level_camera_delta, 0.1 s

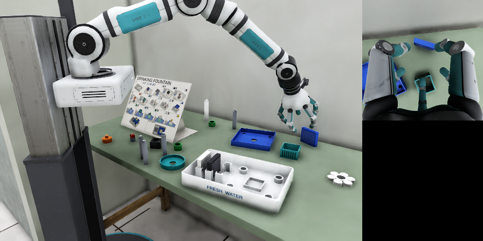R 464 387 1024, 40 89 23, -16 32 -93, 90, tips 0 -53 146, 50 -16 146, 31 43 146, -31 43 146, -51 -16 146. Base. Camera 506, -1 34 94, 100 4 0

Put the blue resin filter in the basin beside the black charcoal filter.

R542505521510523494501t500500500i500500500m501500500r500500500l500500500 B500500500
